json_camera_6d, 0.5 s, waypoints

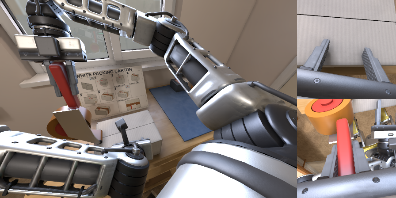R -211 -21 258, 6 97 23, 94 -14 33, 22. L -58 166 382, -12 16 98, 99 -10 13, 60. Base. Head -42 38. Camera 506, 0 -79 -61
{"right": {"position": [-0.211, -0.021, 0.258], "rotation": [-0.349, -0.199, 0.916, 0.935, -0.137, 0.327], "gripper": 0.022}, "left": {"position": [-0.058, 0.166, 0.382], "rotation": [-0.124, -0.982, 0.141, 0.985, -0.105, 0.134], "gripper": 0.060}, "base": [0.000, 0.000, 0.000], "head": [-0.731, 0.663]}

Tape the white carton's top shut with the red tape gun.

{"right": {"position": [-0.143, -0.032, 0.282], "rotation": [-0.407, -0.186, 0.894, 0.911, -0.013, 0.412], "gripper": 0.000}, "left": {"position": [-0.059, 0.170, 0.385], "rotation": [-0.118, -0.982, 0.147, 0.987, -0.100, 0.129], "gripper": 0.060}, "base": [0.000, 0.000, -0.001], "head": [-0.730, 0.664]}
